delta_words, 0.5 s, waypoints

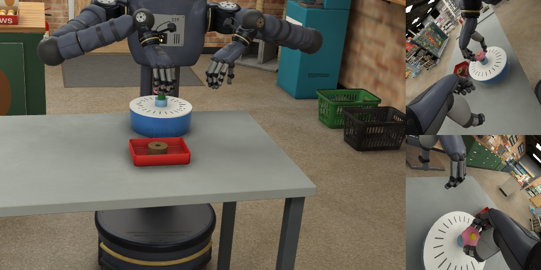R -86 558 1728, 0 100 0, 62 0 -78, 42, tips 15 17 124, 20 73 125, 3 74 126, -12 66 121, -28 68 109. L 95 539 1772, 0 100 0, 78 0 62, 60, tips 15 -9 125, 21 -83 125, 4 -84 126, -12 -85 122, -28 -87 109. Base. Camera 692, 3 38 92, 100 -7 0

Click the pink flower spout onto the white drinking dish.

R down 1 near 1 tipaway 0 open 11t500493500i500507500m500507500r500509500l500509500 L right 0t500500500i500500500m500500500r500500500l500500500 B500500500
